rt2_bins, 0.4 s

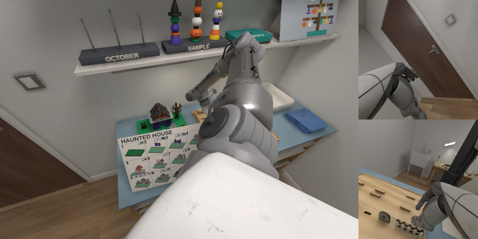R 200 -677 912, -27 -19 -94, -75 66 8, 8, tips 16 33 134, 17 68 135, 7 47 80, -11 44 71. L 521 354 1042, 46 0 -89, -89 0 -46, 104, tips 9 10 133, 25 -112 135, 6 -113 135, -11 -113 131. Base. Head -58 47. Camera 96 -68 1570, 36 -58 -73, -85 -53 0

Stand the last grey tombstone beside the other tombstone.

0 101 82 129 125 130 130 236 128 128 128 128 128 128 128 128 128 128 128 128 128 127 128 128 128 128 0 128 128 128 128 128 128 128 128 128 128 128 128 128 128 128 128 128
